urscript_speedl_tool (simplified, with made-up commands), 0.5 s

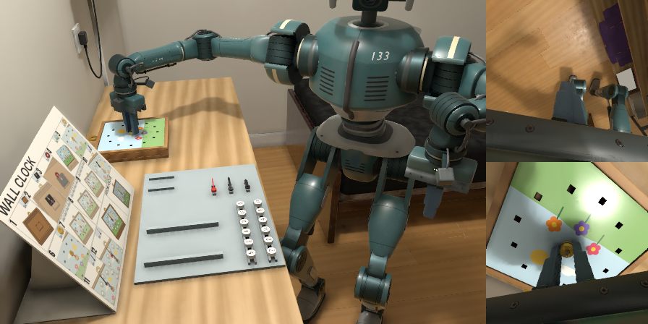R -373 636 1266, -1 100 0, 81 1 -58, 19. L 352 542 692, 0 100 1, -83 0 55, 0. Base. Camera 690, -1 52 85, 100 3 0

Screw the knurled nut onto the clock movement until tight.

right: speedl(in_tool([0.000, 0.000, 0.000, 0.00, 0.00, 0.01]), a=5)
right: rq_move(177)
left: speedl(in_tool([0.000, 0.000, 0.000, 0.00, 0.00, 0.00]), a=5)
left: rq_move(255)
set_base([0.000, 0.000, 0.000])
